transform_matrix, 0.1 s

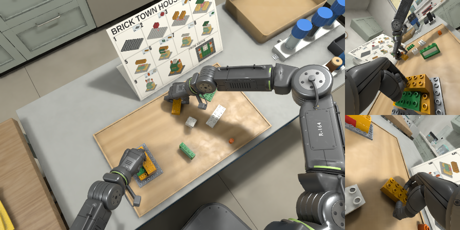R 582 -283 863, 0 0 -100, 81 59 0, 19, tips 14 16 91, 14 59 92, 5 36 62, -8 34 55, -17 33 50. L 506 -36 910, 2 -32 -95, -32 89 -31, 0, tips 17 -37 67, 15 -39 104, 5 -37 62, -8 -34 55, -19 -32 50. Base. Camera 323 29 1733, 25 -28 -93, -73 -68 1
right matrix: -0.590 0.807 0.002 0.582 0.807 0.590 -0.002 -0.283 -0.003 0.001 -1.000 0.863; gripper: 0.019; thumb: 0.014 0.016 0.091; index: 0.014 0.059 0.092; middle: 0.005 0.036 0.062; ring: -0.008 0.034 0.055; little: -0.017 0.033 0.050
left matrix: -0.946 -0.322 0.023 0.506 -0.312 0.894 -0.321 -0.036 0.083 -0.311 -0.947 0.910; gripper: 0.000; thumb: 0.017 -0.037 0.067; index: 0.015 -0.039 0.104; middle: 0.005 -0.037 0.062; ring: -0.008 -0.034 0.055; little: -0.019 -0.032 0.050
base: 0.000 0.000 0.000

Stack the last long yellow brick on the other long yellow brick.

right matrix: -0.590 0.807 0.003 0.582 0.807 0.590 -0.003 -0.283 -0.004 0.001 -1.000 0.863; thumb: 0.014 0.017 0.090; index: 0.014 0.057 0.092; middle: 0.005 0.037 0.061; ring: -0.008 0.034 0.054
left matrix: -0.946 -0.323 0.024 0.506 -0.314 0.895 -0.317 -0.036 0.081 -0.307 -0.948 0.919; thumb: 0.017 -0.037 0.068; index: 0.014 -0.039 0.105
